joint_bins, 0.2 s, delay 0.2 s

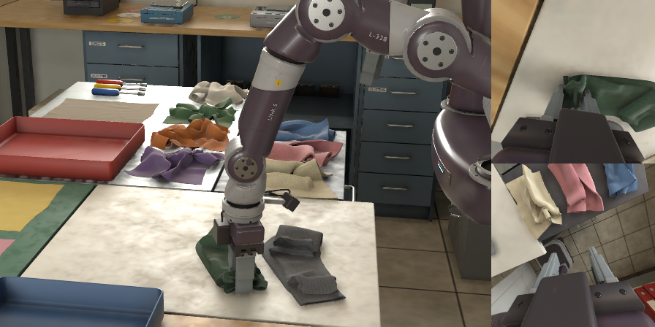R joints 56 4 11 127 13 31 -52, 255 -430 1039, 17 -3 -99, -25 -97 -1, 58. L joints -3 57 4 100 12 17 14, 476 150 815, 3 -6 -100, 38 -92 7, 35. Torso joints 728. Base. Camera 336 1318 1456, 11 -93 -34, -99 -12 2

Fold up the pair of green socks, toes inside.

128 128 128 128 128 128 128 159 126 129 127 127 126 129 132 48 128 128 128 128
